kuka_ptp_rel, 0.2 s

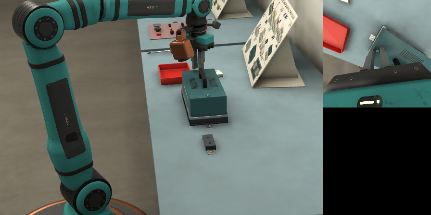R joints -8 -11 111 0 80 165, 533 69 113, 0 0 -100, 39 -92 0, 17. Base. Camera -269 -1447 782, 36 83 -43, 91 -42 -5

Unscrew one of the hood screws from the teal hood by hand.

PTP_REL {A1 0.12, A2 0.10, A3 0.15, A4 0.00, A5 -0.24, A6 -0.12}
